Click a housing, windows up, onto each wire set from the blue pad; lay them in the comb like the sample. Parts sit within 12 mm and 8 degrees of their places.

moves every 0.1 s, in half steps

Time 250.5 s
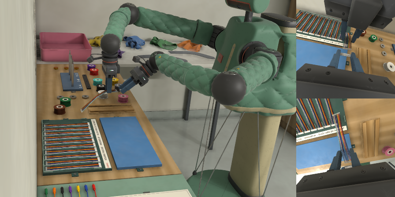C522 R468654643500600500473500596026e482585769 L480654647427565479473500596032e580604548

hold
hold
hold
hold
hold
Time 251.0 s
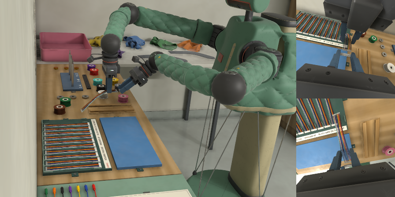C522 R468654643500600501473500596026e482585768 L480654647426564479473500596032e580603548

R500498504 L500498504
R500498507 L500498507
hold
L501496506
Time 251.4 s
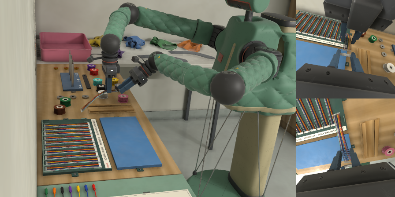C522 R468655644500600500473500596026e482585769 L480654647426564479473500596032e579604549

hold
hold
L493498503498492499500
L487500506498486499500
L486500508498488499500
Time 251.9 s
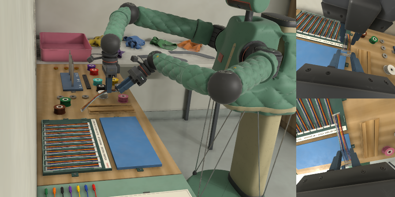C522 R468655644500600501473500596026e482585769 L479654648427564476469501595032e576604551

L491498504
hold
L501494498
L500496500
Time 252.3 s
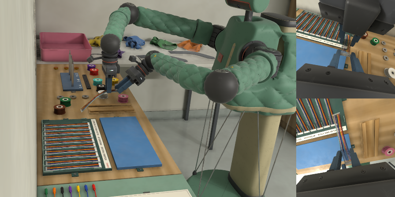C522 R468655644500600500473500596026e482585769 L477654647428565474467501594032e575604552

L498496499
hold
L500498500
hold
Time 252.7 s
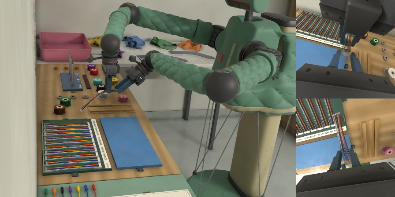C522 R468655644500600500473500596026e482585769 L477654647428565474467501594032e575604551

L500500500
L499498502
L498498503
hold
hold
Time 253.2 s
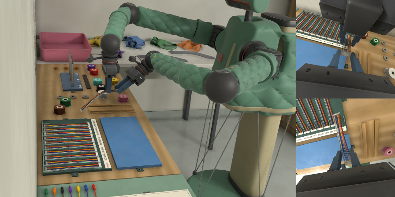C522 R467655644500600500473500596026e482585769 L477654647428565474467501594032e574604552

L498496503
R505496503 L497496501
L497496501499500502500
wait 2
L502496501
L505496503
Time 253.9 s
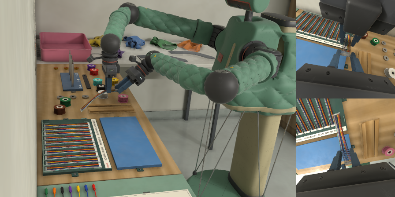C522 R468654644500600500473500596026e482585769 L477654647428564474467501594032e575604552

L507496504
L509498505
hold
hold
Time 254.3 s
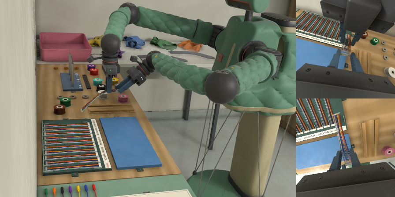C522 R468655644500600501473500596026e482585769 L478654648428564474467501594032e575604551

hold
hold
hold
L502496501
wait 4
L500496504
L498496503
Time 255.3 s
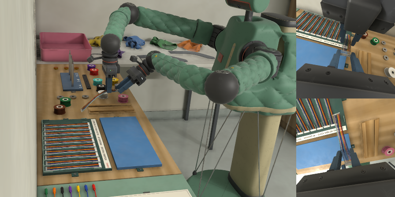C522 R468655644500600501473500596026e482585769 L478654648428564474467501594032e575604551

L496496502
hold
L499496502
L500496500
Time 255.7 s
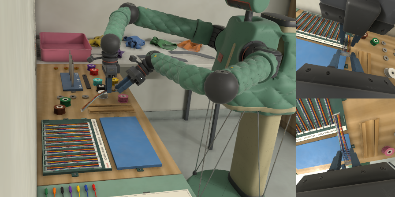C522 R468655644500600500473500596026e482585769 L478654648428564474467501594032e574604552

hold
L500498500
L500498500
L502500501
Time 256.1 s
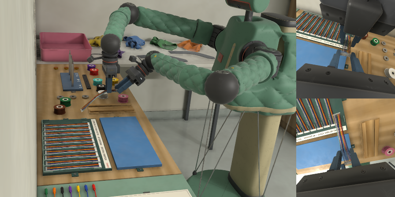C522 R468655644500600500473500596026e482585769 L477654647428564474467501594032e575604551

hold
hold
L500498504
hold
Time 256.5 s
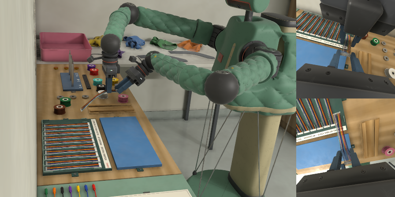C522 R468655644500600500473500596026e482585769 L477654647428564474467501594032e575605551

L500496504
hold
L501496503
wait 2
L497496501
L496496500500500500510
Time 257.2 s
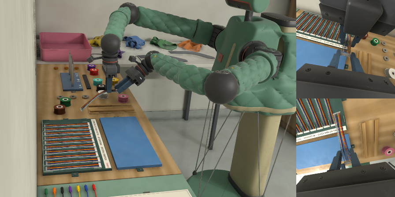C522 R468655644500600501473499596026e482585769 L477654647428564473467501594032e575604552

L497496501500500500507
hold
hold
L502498504
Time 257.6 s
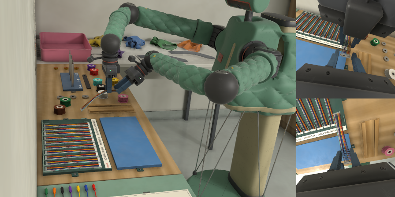C522 R468655644500600500473500596026e482585769 L476654647428564474467501594039e575604552

L509502505
L516506508
L521506508
L519506507e500504500
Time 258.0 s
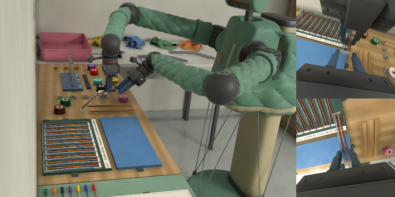C522 R468655644500600500473500596026e482585769 L478655648428564474467501594039e575606551

L513502506
L509500505
hold
hold
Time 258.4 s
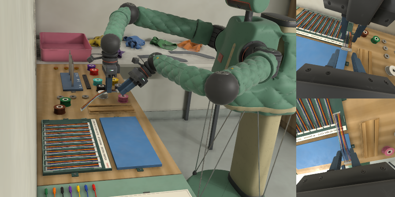C522 R468655644500600500473500596026e482585769 L481656648428564474467501594039e575605551

L502496501500500500477
hold
hold
L501498503
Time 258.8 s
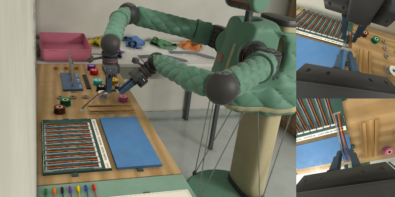C522 R468655644500600500473500596026e482585769 L481656648428564474467501594016e575605551

hold
L496498502
L491496499
L488496497
L486496496
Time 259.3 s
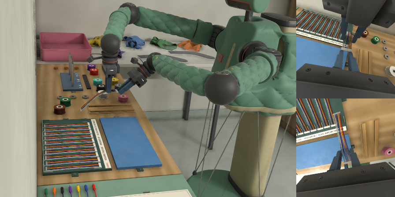C522 R467655644500600500473500596026e482585769 L479656648428564474467501594016e575605551

L486496496
L484496495
L486498496
L486498496
